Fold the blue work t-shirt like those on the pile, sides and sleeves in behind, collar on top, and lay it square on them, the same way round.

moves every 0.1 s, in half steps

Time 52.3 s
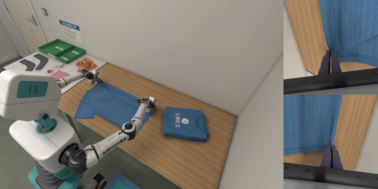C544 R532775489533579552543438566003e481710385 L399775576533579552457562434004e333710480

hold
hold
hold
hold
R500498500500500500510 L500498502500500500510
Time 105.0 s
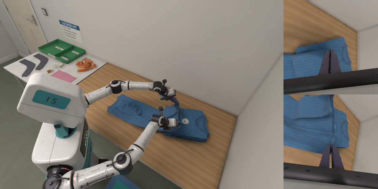C544 R562738413558574533581450471007e479692330 L574738469566574510574437477003e455697470

B505500500
B506500500
B507500500
B508500500
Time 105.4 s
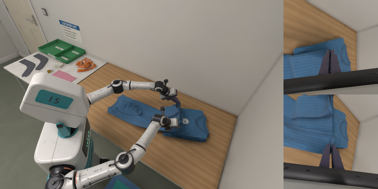C544 R565738413558574533581450471007e481692330 L577738470566574510574437477003e457697470

B508500500
B509500500
B509500500
B510500500
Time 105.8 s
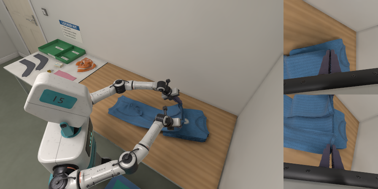C544 R569738414558574533581450471007e485692331 L580738470566574510574437477003e461697471

B510500500
B510500500
B510500500
B511500500
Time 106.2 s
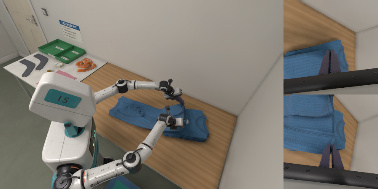C544 R574738414558574533581450471007e489692331 L585738471566574510574437477003e466697471

B511500500
B511500500
B510500500
B510500500
